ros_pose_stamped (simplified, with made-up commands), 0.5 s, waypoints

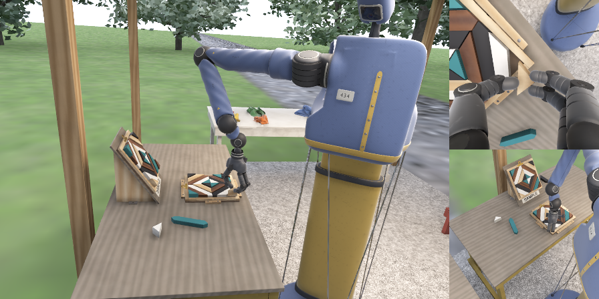R 193 -489 911, 0 -1 -100, 21 98 -1, 17, tips 0 -20 158, 15 19 160, -15 19 160. Base. Camera 1479 118 1659, -83 -44 -35, -49 87 6
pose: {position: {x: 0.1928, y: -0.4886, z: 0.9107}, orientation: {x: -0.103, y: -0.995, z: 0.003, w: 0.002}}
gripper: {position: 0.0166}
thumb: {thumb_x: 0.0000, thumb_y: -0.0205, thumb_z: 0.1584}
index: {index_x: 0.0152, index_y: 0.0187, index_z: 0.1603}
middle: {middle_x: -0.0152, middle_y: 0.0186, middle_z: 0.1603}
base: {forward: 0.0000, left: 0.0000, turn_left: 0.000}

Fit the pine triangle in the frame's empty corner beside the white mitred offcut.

pose: {position: {x: 0.1680, y: -0.5062, z: 0.9110}, orientation: {x: -0.070, y: -0.998, z: 0.002, w: 0.000}}
gripper: {position: 0.0018}
thumb: {thumb_x: 0.0000, thumb_y: -0.0120, thumb_z: 0.1541}
index: {index_x: 0.0152, index_y: 0.0116, index_z: 0.1571}
middle: {middle_x: -0.0152, middle_y: 0.0115, middle_z: 0.1571}
base: {forward: -0.0001, left: 0.0000, turn_left: 0.000}
